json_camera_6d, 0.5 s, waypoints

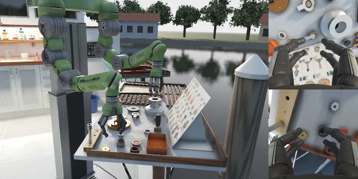R -103 199 995, -2 96 28, 92 -9 38, 52, tips 18 -34 146, 18 34 146, -18 34 146, -18 -34 146. L 131 8 1270, -2 96 28, 43 -24 87, 38, tips 18 27 147, 18 -27 147, -18 -27 146, -18 27 146. Base. Camera 549, 2 -96 -28
{"right": {"position": [-0.103, 0.199, 0.995], "rotation": [-0.390, -0.266, 0.882, 0.921, -0.091, 0.380], "gripper": 0.052, "thumb": [0.018, -0.034, 0.146], "index": [0.018, 0.034, 0.146], "middle": [-0.018, 0.034, 0.146], "ring": [-0.018, -0.034, 0.146]}, "left": {"position": [0.131, 0.008, 1.270], "rotation": [-0.900, -0.142, 0.412, 0.435, -0.242, 0.867], "gripper": 0.038, "thumb": [0.018, 0.027, 0.147], "index": [0.018, -0.027, 0.147], "middle": [-0.018, -0.027, 0.146], "ring": [-0.018, 0.027, 0.146]}, "base": [0.000, 0.000, 0.000]}

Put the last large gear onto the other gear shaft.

{"right": {"position": [-0.116, 0.214, 0.977], "rotation": [0.364, -0.256, 0.896, 0.931, 0.122, -0.343], "gripper": 0.052, "thumb": [0.018, -0.034, 0.146], "index": [0.018, 0.034, 0.146], "middle": [-0.018, 0.034, 0.146], "ring": [-0.018, -0.034, 0.146]}, "left": {"position": [0.131, 0.008, 1.270], "rotation": [-0.900, -0.143, 0.412, 0.435, -0.242, 0.867], "gripper": 0.037, "thumb": [0.018, 0.027, 0.146], "index": [0.018, -0.027, 0.146], "middle": [-0.018, -0.027, 0.146], "ring": [-0.018, 0.027, 0.146]}, "base": [0.000, 0.000, 0.000]}
